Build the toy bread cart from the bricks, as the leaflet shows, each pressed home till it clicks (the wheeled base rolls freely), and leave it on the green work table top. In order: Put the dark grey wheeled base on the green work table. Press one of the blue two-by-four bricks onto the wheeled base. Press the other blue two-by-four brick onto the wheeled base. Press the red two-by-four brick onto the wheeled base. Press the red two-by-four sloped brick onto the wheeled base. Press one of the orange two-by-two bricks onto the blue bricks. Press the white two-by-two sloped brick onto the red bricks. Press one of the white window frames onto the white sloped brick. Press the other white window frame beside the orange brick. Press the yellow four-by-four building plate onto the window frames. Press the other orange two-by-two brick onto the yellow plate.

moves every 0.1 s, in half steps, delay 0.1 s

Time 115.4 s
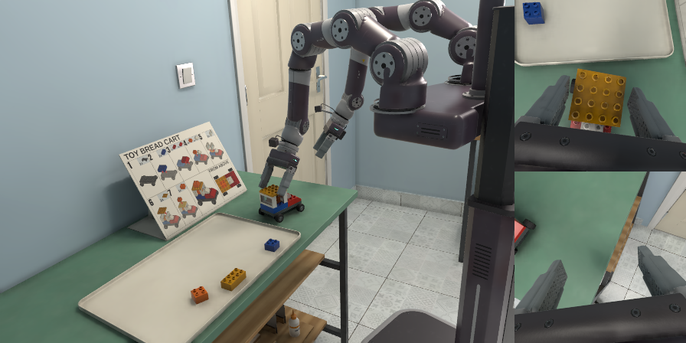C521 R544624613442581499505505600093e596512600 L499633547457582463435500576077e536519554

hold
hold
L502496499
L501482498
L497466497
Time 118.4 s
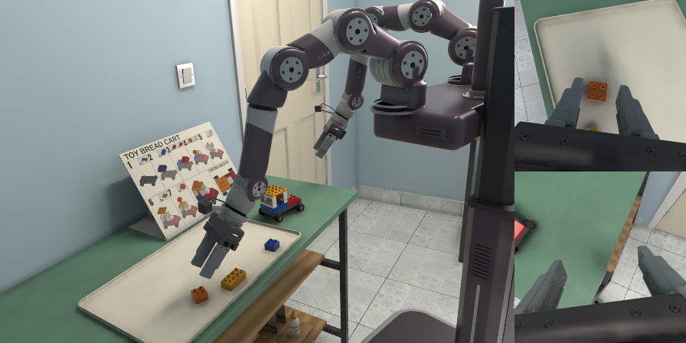C521 R544624612442581499505505600093e596512600 L455637449444577469452500588045e512528474

L497510497
L491524494500498500500
Re493500502 L486540490
L486548490
L491546494
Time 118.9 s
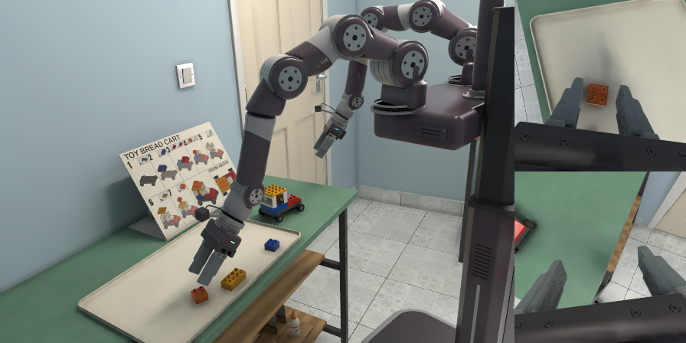C521 R544624612442581499505505600093e595511600 L452644447445577468451500587045e511538473

L499538498
L504524501
L504510501501498502460
L502502501501498502460
L502500501500500500467
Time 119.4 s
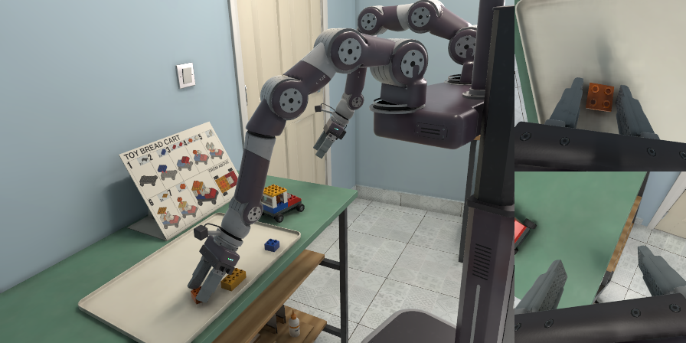C521 R545624612442581499505505600093e595511600 L451652446444576468450500587031e511544473

hold
hold
hold
L504498501
L504484501
L501466504
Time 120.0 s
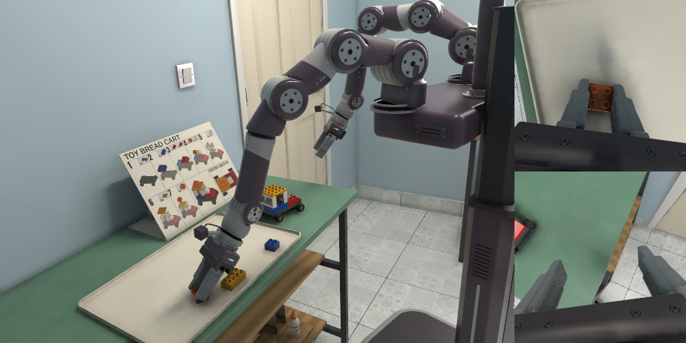C521 R544624612442581499505505600093e595511600 L451651447444577468450500587030e511543474

L495448519
L493440542501498502500
L487446573503496503500
L484456601505496503500
L490466617505496503500
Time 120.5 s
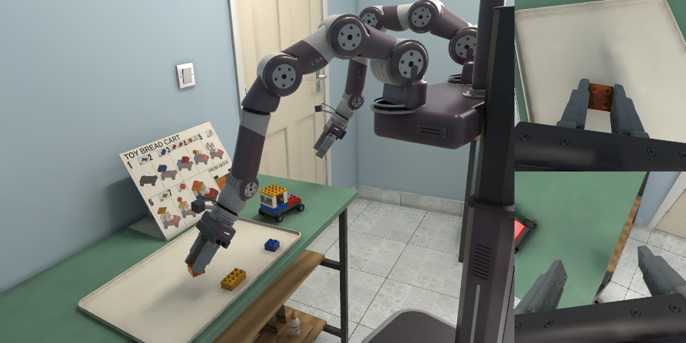C521 R545624612442581499505505600093e595511600 L449639459443576468449498586030e510532480

L497468621506496502500
R502498499 L507468622504496501500
L516470622504496501500
L528474621504494501500
L538476617
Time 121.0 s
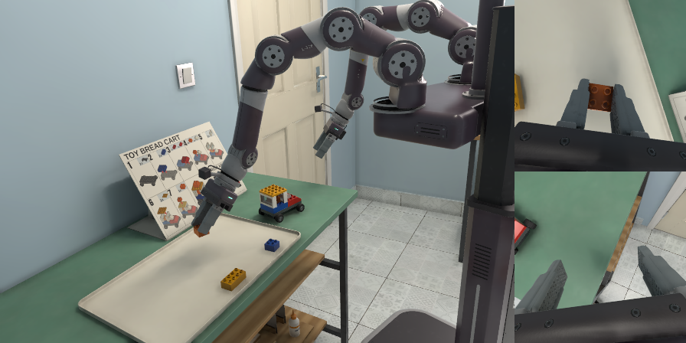C521 R544624612442581499505505600093e595511600 L451630495444576468445493583030e510522509

L549478614502494499500
L558480612501494498500
L568482605501494498500
L578484599499494498500
L586486591499494496500
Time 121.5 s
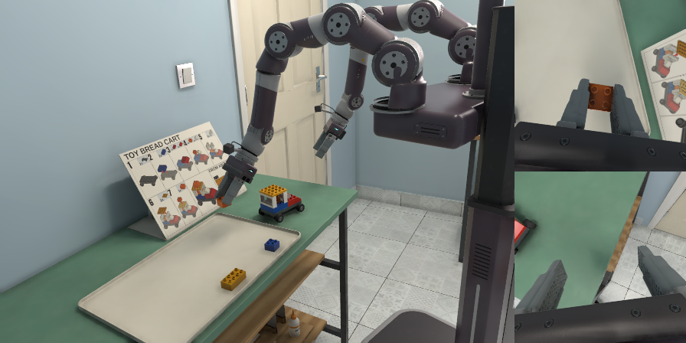C521 R544624612442581499505505600093e595511600 L467625524446577466440494580030e520516532

L594488584497494495500
L602492576497494497500
L606496567495492497500
L598504551495494497500
L581510538497496495500
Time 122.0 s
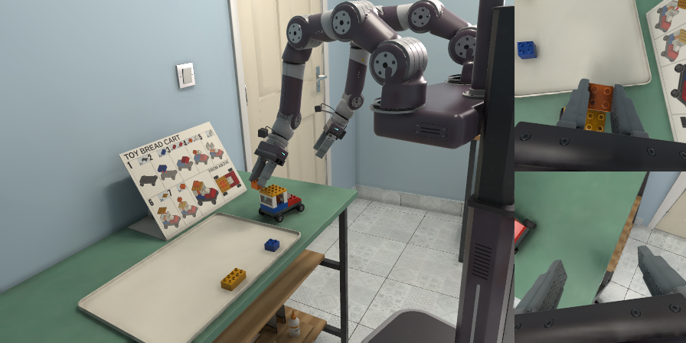C521 R545624612442581499505505600093e595511600 L493624544449576460436498577030e536514551

L548512521499496498500
L521512507499498498500
hold
hold
hold
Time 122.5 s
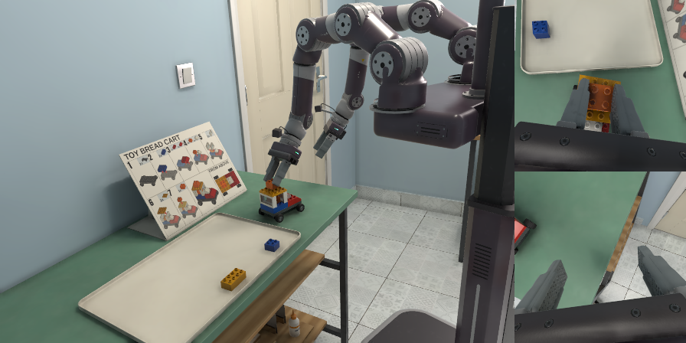C521 R544624612442581499505505600093e595511600 L499626547451577458435500576030e540515554

L502498499
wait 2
L501502498
L499504498
L501506498
L502506499
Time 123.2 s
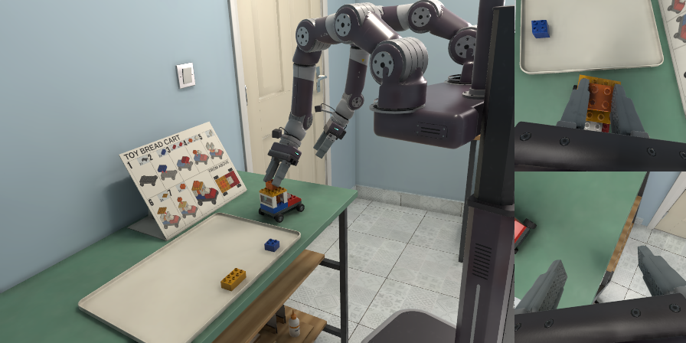C521 R545624612442581499505505600093e595511600 L499627547451577458435500576030e540517554

L502504499
L501502498
L500502500
L500504500
L501504498
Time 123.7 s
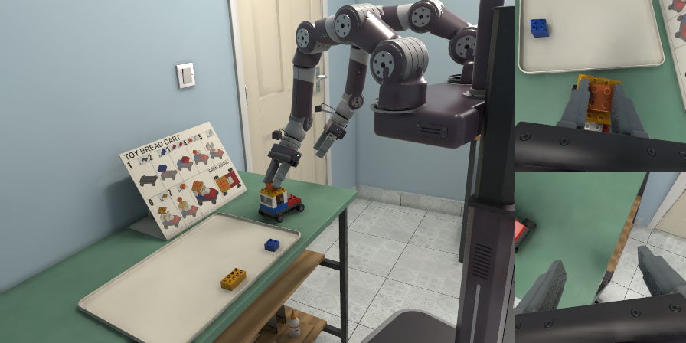C521 R545624612442581499505505600093e595511600 L499628547451576458435500576030e540517555

L503504497
L501506498
hold
L499508498
L499510498502500499500
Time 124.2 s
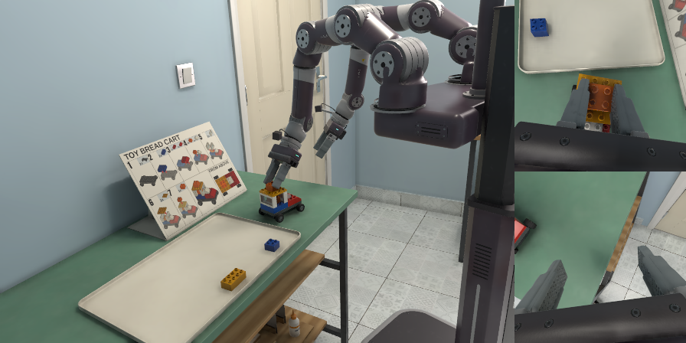C521 R545624612442581499505505600093e595511600 L499628547451576458435500576030e540518555

L499514498
L499518496
hold
hold
L497520495
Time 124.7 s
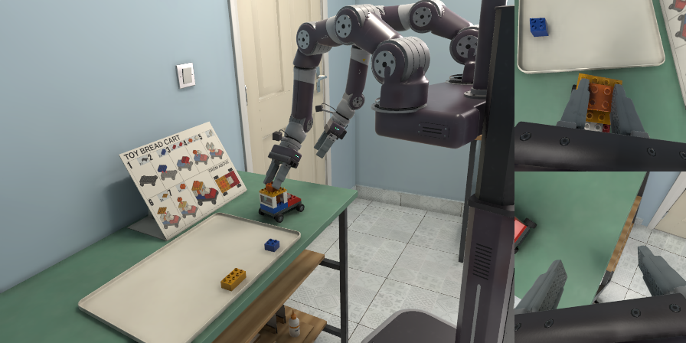C521 R545624612441581499505505600093e595512600 L499629547451576458435500576030e539518555

hold
hold
L501510498
L502502499501502498514
hold
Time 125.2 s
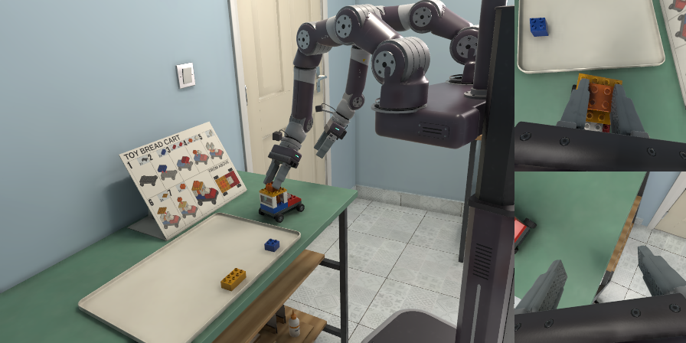C521 R545624612442581499505505600093e595512600 L500629547451576458435500576030e540518555

hold
L502496499
hold
hold
L501496498
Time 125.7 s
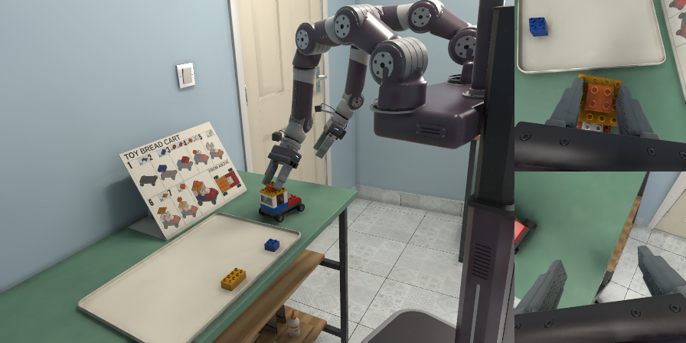C521 R545624612442581499505505600093e595511600 L499629546451577458436500576044e540518555

L501482498
L502464501
L511444505
L521430514500498500540
L535430526500498500540
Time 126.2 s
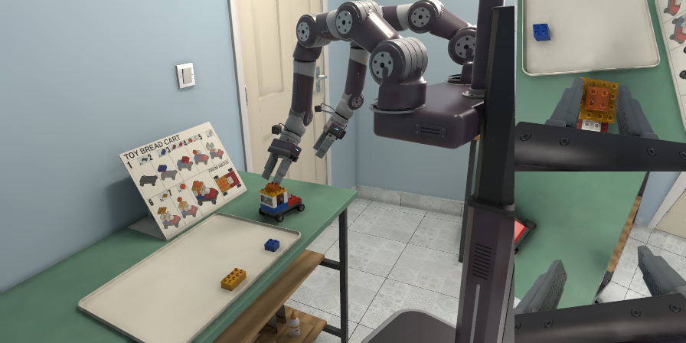C521 R544624612442581499505505600093e595511600 L501620548451577459436500576044e543507553

L545438534500500500540
L538456530498500499511
L525476517
L511490507
hold
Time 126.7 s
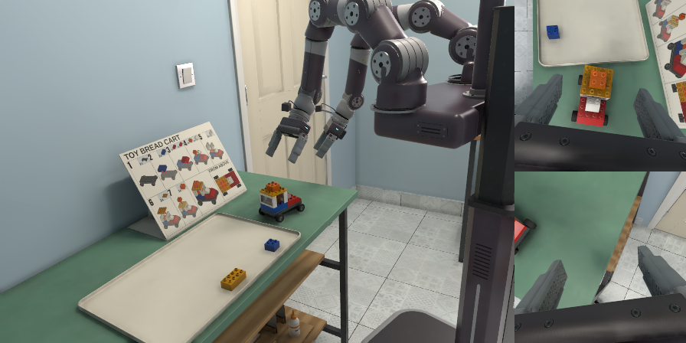C521 R545624612442581499505505600093e595511600 L509608555451577459436500576094e550499555

hold
L503498497
hold
hold
hold
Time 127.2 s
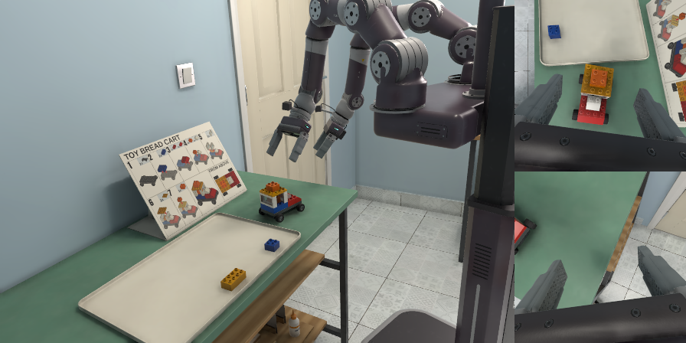C521 R545624612442581499505505600093e595511600 L509607555451577458435500576094e550499555

hold
hold
hold
hold
hold
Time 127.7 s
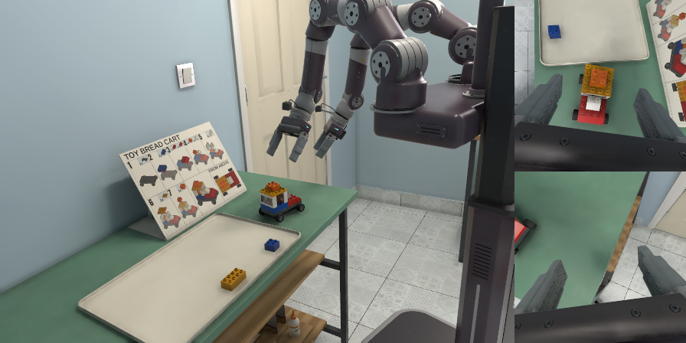C521 R545624612442581499505505600093e595511600 L509608555451577458435500576094e550499555

hold
hold
hold
hold
hold
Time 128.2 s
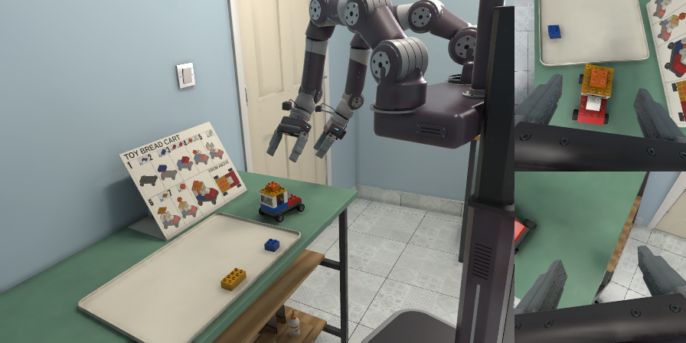C521 R545624612442581499505505600093e595511600 L509607555451577458435500576094e550499555

done
